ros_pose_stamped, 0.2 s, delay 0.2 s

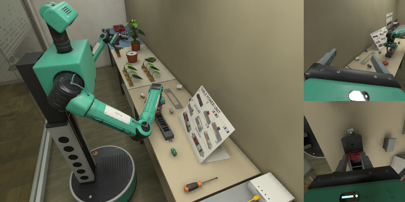R 525 63 59, 0 0 -100, 99 17 1, 43. L 352 616 414, 85 -53 -7, -50 -75 -43, 110. Base. Camera 362 -911 942, 10 78 -62, 99 -16 -4
right_pose: {position: {x: 0.5253, y: 0.0634, z: 0.0595}, orientation: {x: 0.645, y: 0.764, z: 0.003, w: 0.000}}
right_gripper: {position: 0.0431}
left_pose: {position: {x: 0.3521, y: 0.6164, z: 0.4138}, orientation: {x: 0.641, y: -0.353, z: 0.681, w: 0.037}}
left_gripper: {position: 0.1100}
base: {forward: 0.0000, left: 0.0000, turn_left: 0.000}

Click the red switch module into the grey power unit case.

right_pose: {position: {x: 0.5260, y: 0.0632, z: 0.0443}, orientation: {x: 0.645, y: 0.764, z: 0.003, w: -0.001}}
right_gripper: {position: 0.0332}
left_pose: {position: {x: 0.3522, y: 0.6164, z: 0.4137}, orientation: {x: 0.641, y: -0.353, z: 0.681, w: 0.036}}
